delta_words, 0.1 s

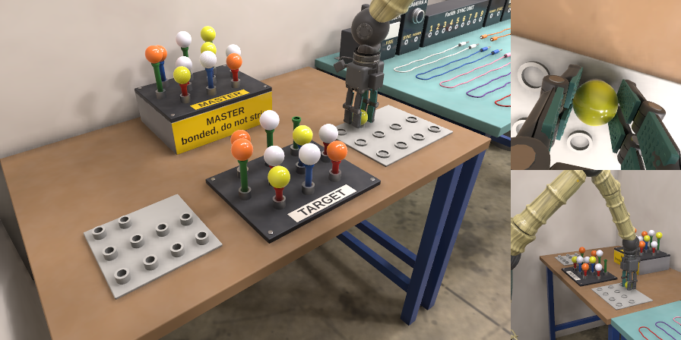R 259 487 958, 0 100 0, 83 0 56, 40. Camera 514, -2 56 83, 100 4 0

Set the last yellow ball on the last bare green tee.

R left 2 up 8 near 1 close 9
